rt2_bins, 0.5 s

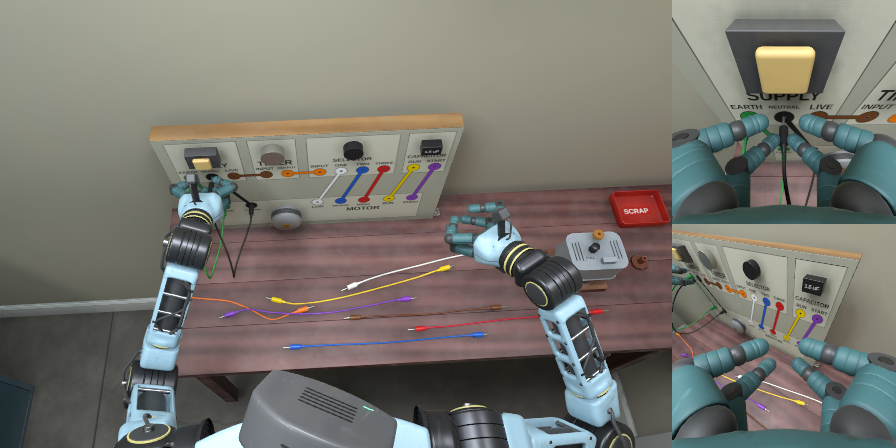R 470 -287 1139, 78 45 -42, 50 -87 0, 25, tips 19 -21 109, 19 21 110, -19 16 131, -19 -17 131. L 614 206 1072, 89 -1 -46, -1 -100 0, 25, tips 19 20 109, 19 -21 109, -19 -11 132, -19 11 132. Base. Camera 27 -30 1996, 46 -3 -89, -6 -100 0

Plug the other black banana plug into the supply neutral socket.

0 128 128 128 128 128 128 198 128 128 128 128 128 128 128 128 128 128 128 128 137 128 128 128 128 128 197 128 128 128 128 128 128 128 121 131 128 135 130 128 128 128
